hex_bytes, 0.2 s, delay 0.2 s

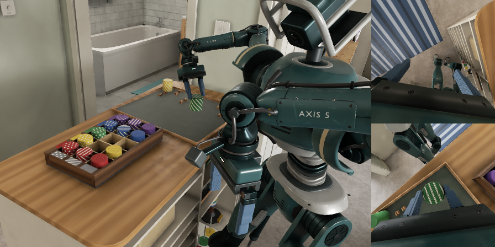R 75 499 1223, 27 85 -45, -86 1 -51, 54. L 104 407 455, 0 100 0, -31 0 95, 110. Base. Camera 659, 3 46 89, 100 -6 0

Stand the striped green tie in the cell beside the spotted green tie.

839AA98297AD80785A90A800800800800800800000800800800
